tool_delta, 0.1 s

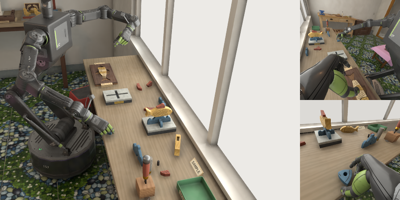R -192 1080 1375, 29 86 42, 84 -2 -54, 41, tips 15 8 125, 15 85 126, 6 44 74, -10 40 66, -21 39 59. L -211 856 2077, -70 70 -10, -13 1 99, 43, tips 15 -7 124, 15 -87 125, 6 -43 74, -10 -40 66, -21 -39 59. Base. Camera 1105, 2 54 84, 100 -4 0

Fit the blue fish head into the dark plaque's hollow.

R500500501500500500491t500511500i500490500r500500500l500500500 L500500500t500500500i500499500m500500500r500500500l500500499 B500500500
